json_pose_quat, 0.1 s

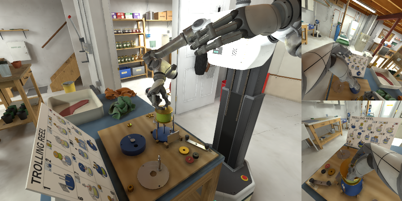R 542 44 170, -13 55 -82, 97 25 1, 6, tips 17 35 122, 18 66 123, 7 49 67, -11 47 60. L 538 255 468, 34 -78 -52, -94 -34 -11, 104, tips 9 10 133, 25 -112 135, 6 -113 135, -11 -113 131. Base. Camera 852 558 498, -39 -82 -43, -89 44 -4
{"right": {"position": [0.542, 0.044, 0.170], "rotation": [0.232, -0.586, -0.755, -0.184], "gripper": 0.006, "thumb": [0.017, 0.035, 0.122], "index": [0.018, 0.066, 0.123], "middle": [0.007, 0.049, 0.067], "ring": [-0.011, 0.047, 0.060]}, "left": {"position": [0.538, 0.255, 0.468], "rotation": [0.242, 0.698, -0.523, 0.426], "gripper": 0.104, "thumb": [0.009, 0.010, 0.133], "index": [0.025, -0.112, 0.135], "middle": [0.006, -0.113, 0.135], "ring": [-0.011, -0.113, 0.131]}, "base": [0.000, 0.000, 0.000]}

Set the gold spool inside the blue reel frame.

{"right": {"position": [0.542, 0.044, 0.165], "rotation": [0.229, -0.587, -0.755, -0.180], "gripper": 0.000, "thumb": [0.017, 0.050, 0.117], "index": [0.020, 0.053, 0.117], "middle": [0.007, 0.048, 0.068]}}
